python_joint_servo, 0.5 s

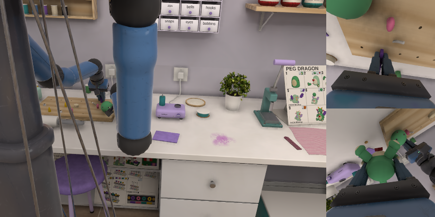R joints -30 -1 102 -13 -45 41, 560 16 116, 79 27 -55, -6 93 36, 71. L joints -2 33 54 -6 -64 16, 718 210 45, 41 8 -91, -21 98 0, 12. Torso joints 676. Base. Camera -530 -437 626, 88 21 -42, 25 -97 4
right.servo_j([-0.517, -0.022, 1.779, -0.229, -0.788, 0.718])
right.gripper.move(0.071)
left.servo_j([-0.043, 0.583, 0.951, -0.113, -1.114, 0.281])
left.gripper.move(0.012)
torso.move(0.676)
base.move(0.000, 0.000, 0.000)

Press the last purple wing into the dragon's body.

right.servo_j([-0.518, -0.025, 1.784, -0.232, -0.785, 0.720])
right.gripper.move(0.062)
left.servo_j([-0.046, 0.568, 1.055, -0.109, -1.202, 0.273])
left.gripper.move(0.000)
base.move(0.000, 0.000, -0.001)
